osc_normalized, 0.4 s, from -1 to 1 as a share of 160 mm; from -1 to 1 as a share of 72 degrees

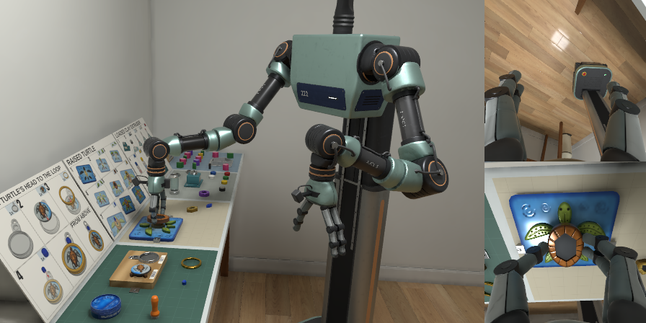R 585 -258 53, 0 -1 -100, -55 -83 1, 50, tips 0 -34 145, 12 33 147, -12 34 147. L 409 345 187, 0 0 -100, 0 -100 0, 126, tips 0 75 145, 12 -74 147, -12 -74 147. Base. Camera 1060 1042 615, -51 -82 -26, -85 52 4

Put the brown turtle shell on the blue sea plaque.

[0.004, 0.001, -0.030, 0.001, 0.000, -0.012, 0.43, 0.000, 0.000, 0.000, 0.000, 0.000, 0.000, 0.000, 0.000, 0.000, 0.000, 0.000, 0.000, 0.000, 0.000, 0.000, -1.00, 0.000, 0.000, 0.000, 0.000, 0.000, 0.000, 0.000, 0.000, 0.000, 0.000, 0.000, 0.000]
